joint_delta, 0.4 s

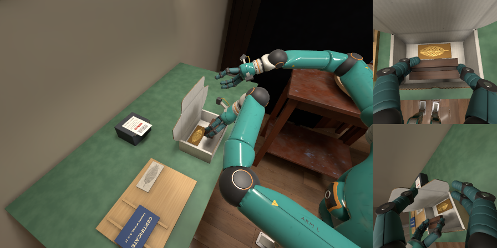R joints 101 89 -65 104 -97 35 -9, 673 -239 218, 75 42 -51, -14 -65 -75, 67, tips 0 -43 146, 12 41 146, -12 41 146. L joints 114 23 -65 81 -126 97 -11, 605 -69 107, 53 8 -84, 5 -100 -6, 82, tips 0 53 145, 12 -37 146, -12 -56 146. Torso joints 384. Base. Camera 421 409 641, 38 -57 -73, -81 -58 2

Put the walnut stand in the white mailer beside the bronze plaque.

R500500500500500500500501t500500500i500500500m500500500 L453489463483461446510485t500487500i500501500m500521500 B500500500
